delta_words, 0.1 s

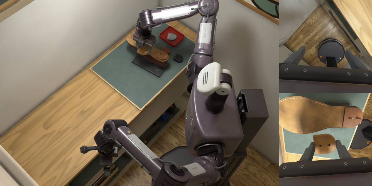R 44 1464 1179, 0 100 0, 89 0 -46, 56. L -114 1400 519, 0 100 0, -2 0 100, 110. Base. Camera 1669, 1 85 52, 100 -1 0

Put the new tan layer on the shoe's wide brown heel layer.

R right 52 down 2 away 4 cw 6 close 11 L right 0 tipaway 0 B500500500
